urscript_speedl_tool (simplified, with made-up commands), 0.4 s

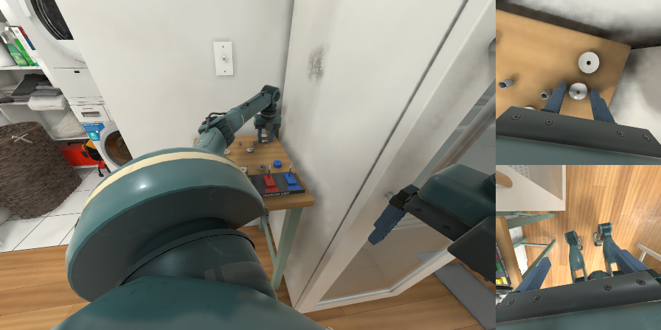R 205 211 72, 0 100 0, 43 0 -90, 110. L 83 363 701, -2 99 12, 99 0 14, 45. Base. Head 65 36. Camera 379, 0 59 81, 100 0 0

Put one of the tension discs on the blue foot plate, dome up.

right: speedl(in_tool([0.000, 0.000, 0.000, 0.00, 0.00, 0.00]), a=5)
right: rq_move(0)
left: speedl(in_tool([0.000, 0.002, 0.001, 0.00, 0.00, 0.00]), a=5)
left: rq_move(169)
set_base([0.000, 0.000, 0.000])
set_head([0.00, 0.00])
